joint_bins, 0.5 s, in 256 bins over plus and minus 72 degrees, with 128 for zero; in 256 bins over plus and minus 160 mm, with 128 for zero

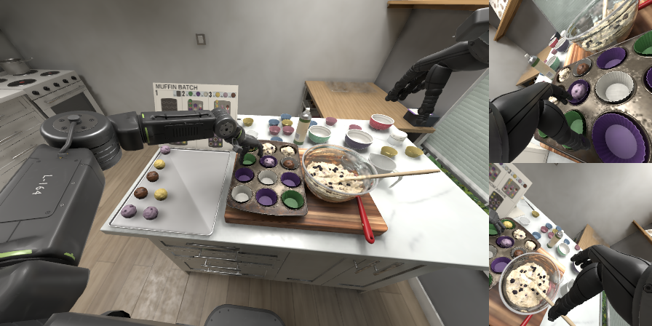R joints 157 59 -126 108 102 -76 43, 477 -278 1292, 0 0 -100, 100 0 0, 81, tips 13 -10 103, 18 89 104, 3 90 105, -11 90 102, -24 88 86. L joints 96 29 -105 86 94 -41 4, 591 32 1017, 1 0 -100, -61 79 0, 72, tips 13 3 104, 20 -81 106, 5 -81 105, -8 -35 53, -18 -33 48. Torso joints 766. Base. Camera 136 7 1439, 71 8 -70, 11 -99 0

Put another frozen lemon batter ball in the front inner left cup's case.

128 128 128 128 128 128 128 255 128 128 128 128 128 128 128 128 128 128 128 128 128 128 128 129 165 128 153 131 125 112 227 128 128 128 128 128 128 128 128 128 128 128 129 128 128 129 128 128 128 128
